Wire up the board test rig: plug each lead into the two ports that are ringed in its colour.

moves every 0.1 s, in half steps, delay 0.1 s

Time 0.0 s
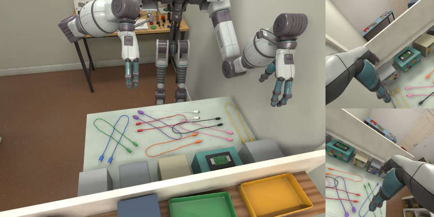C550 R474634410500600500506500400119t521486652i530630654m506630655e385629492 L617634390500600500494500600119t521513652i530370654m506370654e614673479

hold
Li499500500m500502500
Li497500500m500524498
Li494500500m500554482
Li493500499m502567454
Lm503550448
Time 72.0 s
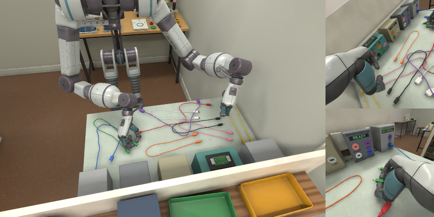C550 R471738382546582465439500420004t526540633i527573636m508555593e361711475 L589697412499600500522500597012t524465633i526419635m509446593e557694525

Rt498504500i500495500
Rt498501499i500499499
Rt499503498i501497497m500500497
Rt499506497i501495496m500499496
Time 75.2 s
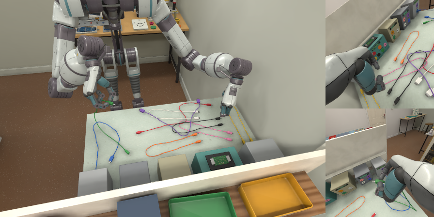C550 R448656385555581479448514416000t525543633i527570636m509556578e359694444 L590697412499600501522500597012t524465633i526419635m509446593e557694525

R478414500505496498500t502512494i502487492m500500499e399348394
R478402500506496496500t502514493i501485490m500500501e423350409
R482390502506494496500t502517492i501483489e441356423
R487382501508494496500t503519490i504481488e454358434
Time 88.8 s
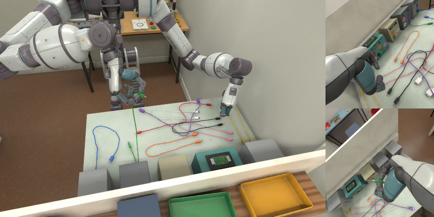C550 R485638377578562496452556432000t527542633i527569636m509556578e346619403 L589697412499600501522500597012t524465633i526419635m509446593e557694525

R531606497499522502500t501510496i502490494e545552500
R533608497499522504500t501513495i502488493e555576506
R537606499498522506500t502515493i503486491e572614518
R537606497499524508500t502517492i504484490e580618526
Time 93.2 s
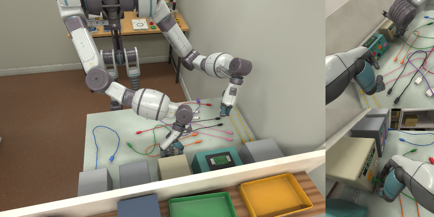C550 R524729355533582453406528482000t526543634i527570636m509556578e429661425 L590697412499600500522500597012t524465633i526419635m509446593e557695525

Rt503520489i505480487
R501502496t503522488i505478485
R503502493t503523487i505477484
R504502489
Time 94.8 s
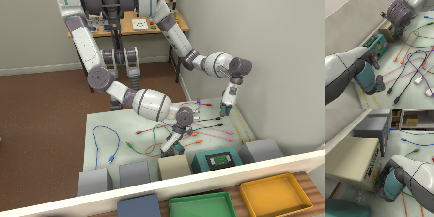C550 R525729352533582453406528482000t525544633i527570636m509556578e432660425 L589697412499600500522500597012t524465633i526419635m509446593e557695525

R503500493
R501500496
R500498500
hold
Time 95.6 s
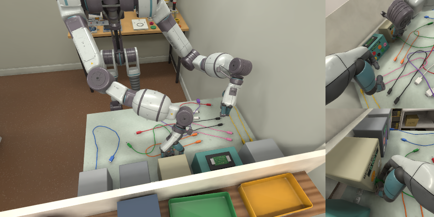C550 R525729352533582453406528482000t525543633i528570636m509556578e431660425 L590697412499600500522500597012t524465633i526419635m509446593e557695525

Rt500499500i500501500
Rt500499500i500501500
Rt500497500i500503500
Rt500493500i499508499m500499504
Rm500499507
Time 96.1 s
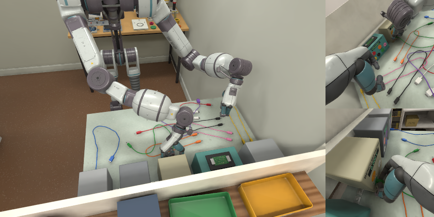C550 R525729352533582453406528482004t525540633i527573637m509556578e431660425 L590697412499600501522500597012t524465633i526419635m509446593e557695525

Rt499497500i499504499m500500507
Rt500501500m500500507
Rt500503500m500500507
Ri500499500m500499506
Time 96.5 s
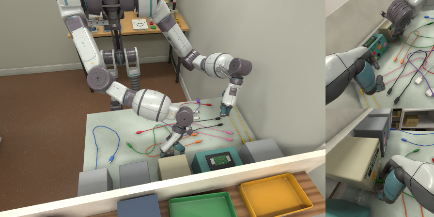C550 R525729352533582453406528482011t524536633i526579636m509555587e431660425 L590697412499600501522500597012t524465633i526419635m509446593e557695525

Rm500499505
hold
hold
R498482512t500498500i500502500
R495466526
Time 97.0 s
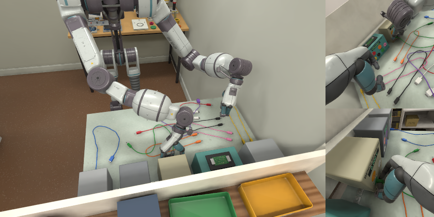C550 R525729352533582453406528482008t524538633i526578636m509554593e431660425 L590697412499600501522500597012t524465633i526419635m509446593e557695525

R493458530499492502500e463496480
R492464527500482504500
R494470521500472504500
R499478521500466504500
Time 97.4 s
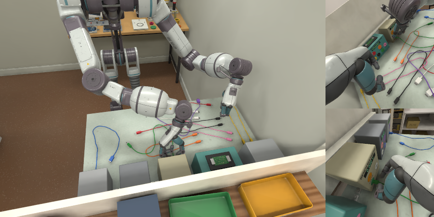C550 R524722357534582455406526477011t524536633i526580636m509554593e425660422 L590697412498600500522500597012t524465633i526419635m509446593e557695525

R506484519500466506500
R513488522500466506500e472488483
R519492522500464506500e478486485
R520496520500464506500e480488486
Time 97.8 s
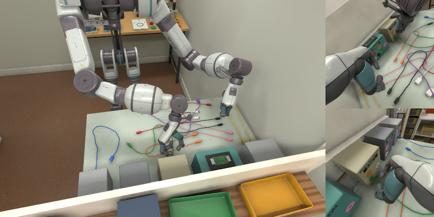C550 R525719362541584463413523456011t524536633i526580636m509554593e417659418 L589697412499600500522500597012t524465633i526419635m509446593e557695525

R522500521500466506500e483492489
R525500520499466504500e485492490
R523500517499464504500e485490490
R523500517498464506500e485488490
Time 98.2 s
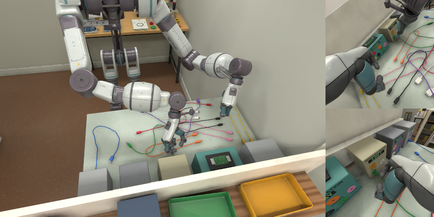C550 R529718367545585473426519436011t524536633i526580636m509554593e414657415 L589697412498600501522500597012t524465633i526419635m509446593e557695525

R523504517496466505500e486490491
R525504518497466503500e488492491
R524502515497464503500e486490491
R524502515497464503500e488488491
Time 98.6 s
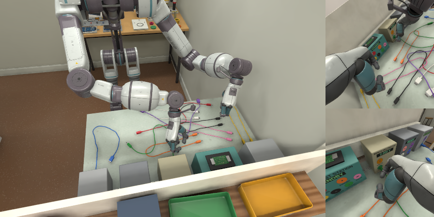C550 R534719370547586483443515419011t524536633i526580636m509554593e411655414 L590697412499600501522500597012t524465633i526419635m509446593e557695525

R523504517497464503500e490490492
R525506518497466503500e492490493
R523508517495466502500e492492493
R524508515495466502500e492490493
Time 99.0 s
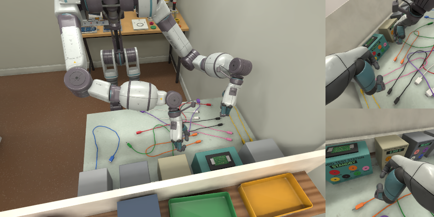C550 R539720374548587492464511407011t524536633i526580636m509554593e410653412 L590697412499600501522500597012t524465633i526419635m509446593e557694525

R524510515495464502500e492492493
R524508515495464502500e494490493
R523514517496464500500e493494495
R524512515494466500500e495492496
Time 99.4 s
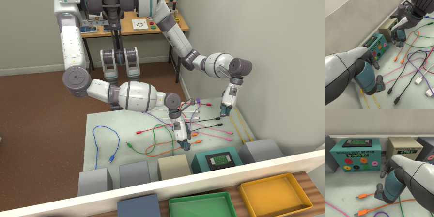C550 R544722378547588501488507401011t524536633i526580636m509554593e409651411 L590697412499600501522500597012t524465633i526419635m509446593e557695525

R522516515494466500500e497494497
R522518515494464500500e498494495
R521520512496464500500e499494497
R519522513496468499500e503496499
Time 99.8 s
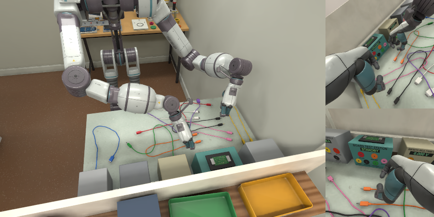C550 R549725381545589508512503401011t524536633i526580636m509554593e409649410 L590697412499600500522500597012t524465633i526419635m509446593e557695525

R519524513496476499500
R518528515498484499500
R513522511
R507508503
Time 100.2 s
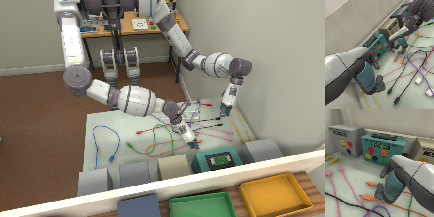C550 R553730384543589514530500405011t524536633i526580636m509554593e410649411 L589697412499600501522500597012t524465633i526419635m509446593e557695525

hold
hold
hold
R513502505
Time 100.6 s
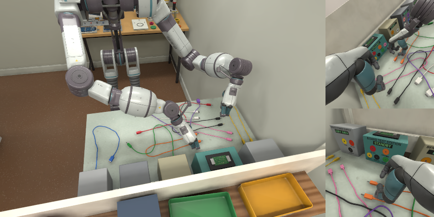C550 R554731385543589514531500405011t524536633i526580636m509554593e411650411 L590697412499600500522500597012t524465633i526419635m509446593e557694525

R526504510500498500500
R539506515e535518520
R544508514e536532529
R548512516500498500500e538542536
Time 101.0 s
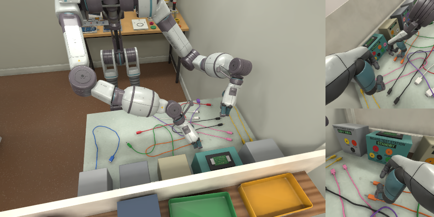C550 R558732386543589515532500405011t524536633i526580636m509554593e415651413 L590697412499600501522500597012t524465633i526419635m509446593e557694525

R546512515e539542538
R540514513
R531518509
R519520507
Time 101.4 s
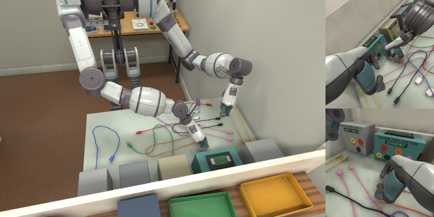C550 R567734389543589516533501405011t524536633i526580636m509554593e423659420 L590697412499600500522500597012t524465633i526419635m509446593e557695525

R506520502
R494514498
R487506495
R477502493
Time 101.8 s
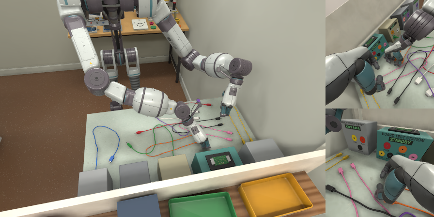C550 R569738390543589515532501405011t525536633i526580636m509554593e426660423 L590697412499600501522500597012t524465633i526419635m509446593e557695525

R471502491t499500500
R468502488
R466502487e467498486
R470502489e471496487
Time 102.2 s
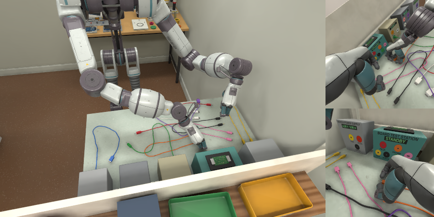C550 R564738388543589515532500405011t525536633i526580636m509554593e421661421 L590697412498600500522500597012t524465633i526419635m509446593e557695525

R474502488e474498488
R487504495t498500500e487502495
R494506498e494502498
Rt498499500
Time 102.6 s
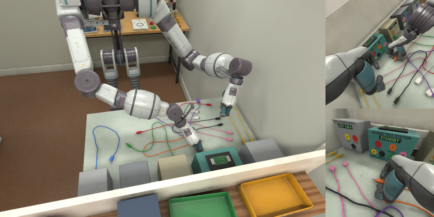C550 R560738387543589515532501405010t525537633i526580635m509554593e416661419 L589697412499600501522500597012t524465633i526419635m509446593e557695525

Rt498499500
hold
Rt499502500i500496500
Rt499504500i500495500
hold
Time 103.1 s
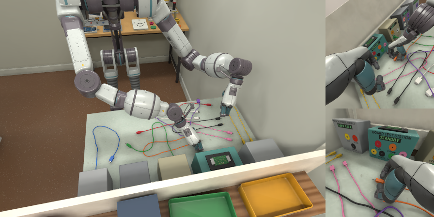C550 R560738387543589515532501405010t525537633i526580635m509554593e416661419 L590697412499600501522500597012t524465633i526419635m509446593e557695525

Ri500495500
Rt499503500i501495500
Ri501495500
R499504497t499503500i501495500
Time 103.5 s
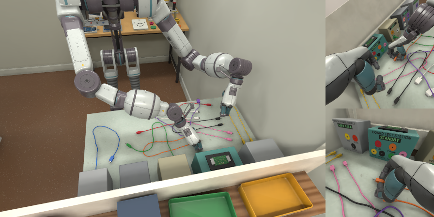C550 R559738387543589515532501405003t525540633i527573635m509554593e416661419 L589697412499600500522500597012t524465633i526419635m509446593e557695525

Rt499499500i499500500
Rt499501500i500498499m500500499
Rt500504498i501496497m500500496
Rt500506498i501494497
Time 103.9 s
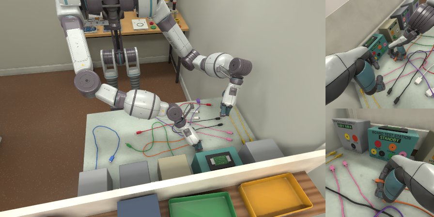C550 R559738387543589515532501405002t525541633i527571635m509554593e416661418 L590697412499600500522500597012t524465633i526419635m509446593e557695525

Ri501495497m500500496
Rt500506498i501494497m500500496
Ri501494498m500500496
Rm500500496
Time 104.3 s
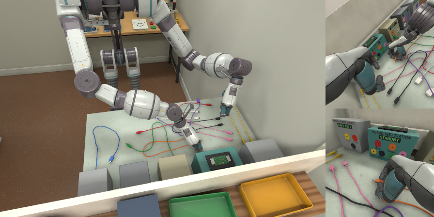C550 R559738387543589515532501405000t525542632i527570635m509554588e416661419 L590697412499600500522500597012t524465633i526419635m509446593e557695525

Rm500500496
hold
R500500500t500508497i502492496m500500496
R500484500t501515493i503486492m500501498
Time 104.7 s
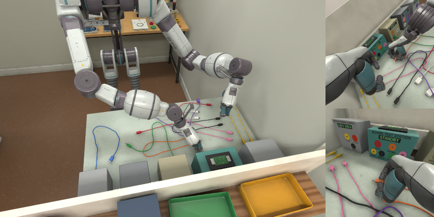C550 R559738386543589515532500405000t525542632i527569635m509555583e416661418 L590697412499600500522500597012t524465633i526419635m509446593e557695525

R500466500500502500500t502520490i504481488m500501498
R495454496500512500500t502517492i502484490m500501498
R488458498502524501500t501513495i500487493m500501497e495494496
R482466496504532501500t502510496i501489494e498500499
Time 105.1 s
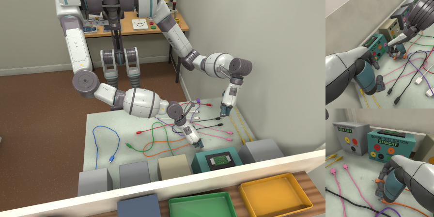C550 R559733386543589514529500404000t524543632i528569636m509556580e415660417 L590697412499600500522500597012t524465633i526419635m509446593e557695525

R481472493506536502500t503513495i503487493e501502503
R476478491506536500500t503515493i503485491e500508504
R474478488504538500500t503517492i503483490m500500501e502508505
R472482489504536501500t503519491i502481488e504508506
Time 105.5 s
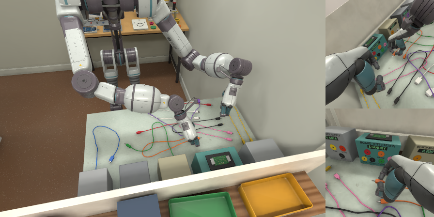C550 R555726384545589506506504400000t525543633i530569636m509556578e414660417 L590697412498600500522500597012t524465633i526419635m509446593e557695525

R472484489506536502500t503521489i501480486e506508507
R470486489506538500500e506506507
R471486487504538500500
R471488487504538500500
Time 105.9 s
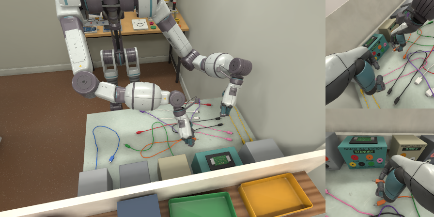C550 R549723382546589498481508402000t524543633i527570636m509556579e414662419 L590697412499600500522500597012t524465633i526419635m509446593e557695525

R470490489504536500500
R470490489504536500500e511492498
R470490489504536500500e514476490
R471486485503538499500e515478493
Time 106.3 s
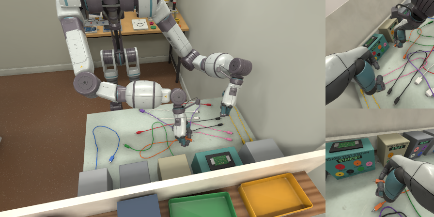C550 R543721379545588489457511410000t524543633i527570636m509556579e415663420 L590697412499600501522500597012t524465633i526419635m509446593e557695525

R471490487504538500500e514496503
R471492487505538498500e513502505
R471490487505536498500e513492499
R471488485503536497500e514478492
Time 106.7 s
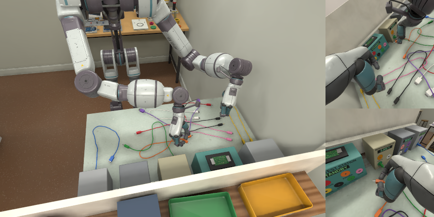C550 R537718376543588480436514425000t524543633i527570636m509556579e417661419 L590698412498600501522500597012t524465633i526419635m509446593e557695525

R471488485503536499500e514484497
R471492485503538497500e514494503
R471494485503538497500e515490501
R473494481503538497500e515480495
